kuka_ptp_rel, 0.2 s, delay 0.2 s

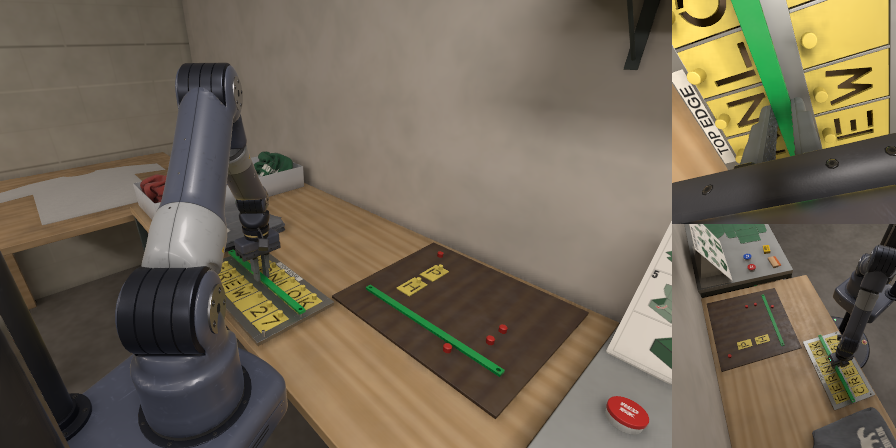R joints -25 54 86 0 40 140, 484 199 41, -1 -1 -100, -91 41 0, 17. Torso joints 549. Base. Camera -200 -370 625, 80 40 -45, 44 -90 -1

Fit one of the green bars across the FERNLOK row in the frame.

PTP_REL {A1 -0.02, A2 0.71, A3 -0.12, A4 0.00, A5 -0.59, A6 0.02}
GRIP(8.0)
